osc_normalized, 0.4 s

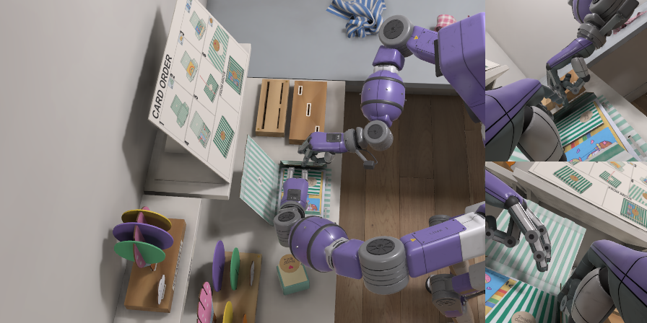R 549 -86 48, 55 15 -82, 84 -9 54, 0, tips 21 44 81, 17 47 124, 6 44 74, -10 40 66. L 552 23 51, 0 -37 -93, -1 93 -37, 83, tips 15 21 118, 21 -114 119, 5 -41 64, -13 -116 116. Base. Camera 475 878 1596, 14 -52 -84, -99 -11 -9

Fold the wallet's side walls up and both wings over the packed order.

[-0.002, 0.020, -0.039, -0.122, 0.009, 0.004, 1.00, 0.000, 0.000, 0.000, 0.000, 0.000, 0.000, 0.000, 0.000, 0.000, 0.000, 0.000, 0.000, 0.000, 0.000, 0.000, 0.000, 0.000, 0.000, -0.73, 0.000, 0.000, 0.000, 0.000, 0.000, 0.000, 0.000, 0.000, 0.000, 0.000, 0.000, 0.000, 0.000, 0.000, 0.000]
